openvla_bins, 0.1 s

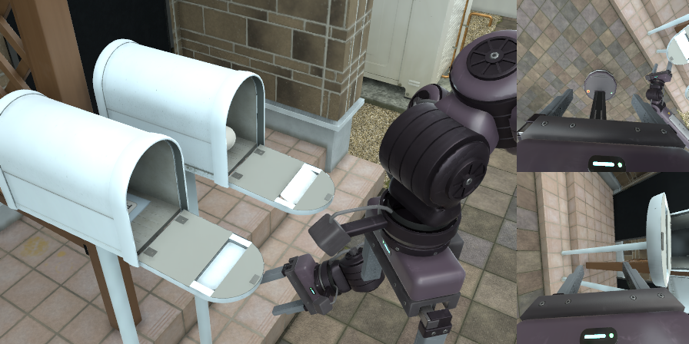R 22 252 1082, -83 33 45, -49 -81 -31, 72. L 142 148 556, 1 78 63, -22 -61 76, 110. Camera 1835, 0 -78 -63

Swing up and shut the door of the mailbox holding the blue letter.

125 131 121 129 125 131 167 128 128 128 128 128 128 255
